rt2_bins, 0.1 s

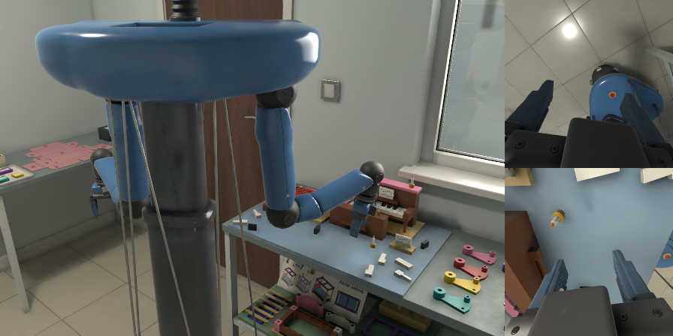R 299 -474 828, 17 11 -98, -93 36 -12, 64. L 310 440 809, 0 0 -100, 30 -95 0, 94. Base. Camera -1043 -350 1563, 92 16 -37, 17 -99 -1

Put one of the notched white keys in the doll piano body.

0 117 111 122 124 136 129 81 128 128 128 128 128 128 0 128 128 128
